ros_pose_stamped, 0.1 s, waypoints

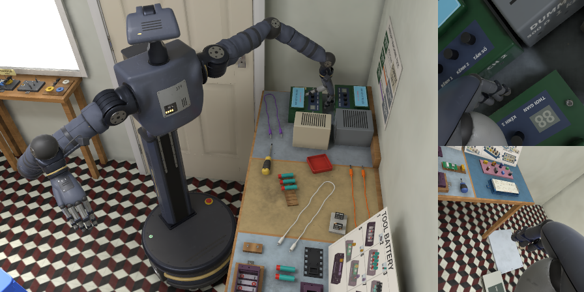R 379 -474 384, 0 0 -100, 100 0 0, 96, tips 15 -12 123, 21 106 124, 4 106 125, -13 107 122, -28 104 102. L 183 727 82, -42 -40 -82, -59 -56 58, 96, tips 15 12 123, 21 -106 124, 4 -106 125, -13 -107 122, -28 -104 102. Base. Camera 1248 -531 1311, -62 39 -68, 59 81 -7
right_pose: {position: {x: 0.3787, y: -0.4740, z: 0.3838}, orientation: {x: -0.707, y: -0.707, z: 0.000, w: 0.000}}
right_gripper: {position: 0.0960}
right_thumb: {thumb_x: 0.0149, thumb_y: -0.0120, thumb_z: 0.1231}
right_index: {index_x: 0.0211, index_y: 0.1057, index_z: 0.1242}
right_middle: {middle_x: 0.0039, middle_y: 0.1063, middle_z: 0.1253}
right_ring: {ring_x: -0.0125, ring_y: 0.1067, ring_z: 0.1216}
right_little: {little_x: -0.0282, little_y: 0.1044, little_z: 0.1022}
left_pose: {position: {x: 0.1835, y: 0.7272, z: 0.0817}, orientation: {x: 0.876, y: -0.376, z: -0.120, w: 0.278}}
left_gripper: {position: 0.0960}
left_thumb: {thumb_x: 0.0151, thumb_y: 0.0120, thumb_z: 0.1231}
left_index: {index_x: 0.0211, index_y: -0.1057, index_z: 0.1242}
left_middle: {middle_x: 0.0040, middle_y: -0.1062, middle_z: 0.1253}
left_ring: {ring_x: -0.0125, ring_y: -0.1069, ring_z: 0.1216}
left_little: {little_x: -0.0281, little_y: -0.1044, little_z: 0.1022}
base: {forward: 0.0000, left: 0.0000, turn_left: 0.000}

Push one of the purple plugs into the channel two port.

right_pose: {position: {x: 0.3789, y: -0.4742, z: 0.3834}, orientation: {x: -0.707, y: -0.707, z: 0.000, w: 0.000}}
left_pose: {position: {x: 0.1803, y: 0.7246, z: 0.0760}, orientation: {x: 0.880, y: -0.367, z: -0.115, w: 0.278}}
base: {forward: 0.0012, left: 0.0000, turn_left: 0.000}
